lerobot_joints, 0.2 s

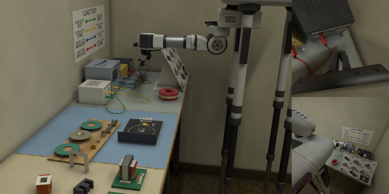R joints -6 90 100 94 -70 -49 -89, 716 -464 87, 28 -52 -81, -20 -85 48, 11. Torso joints 671. Base. Camera 313 1821 640, 15 -93 -33, -99 -16 1
{"j1.pos": -6.4, "j2.pos": 90.2, "j3.pos": 99.5, "j4.pos": 93.6, "j5.pos": -70.0, "j6.pos": -48.7, "j7.pos": -88.9, "grip.pos": 10, "t1.pos": 671.3, "forward.pos": 0.0, "left.pos": 0.0, "turn_left.pos": 0.0}

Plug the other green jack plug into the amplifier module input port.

{"j1.pos": -3.2, "j2.pos": 86.3, "j3.pos": 99.8, "j4.pos": 90.7, "j5.pos": -59.5, "j6.pos": -48.1, "j7.pos": -102.7, "grip.pos": 0, "t1.pos": 673.2, "forward.pos": 0.0, "left.pos": -0.1, "turn_left.pos": 0.0}
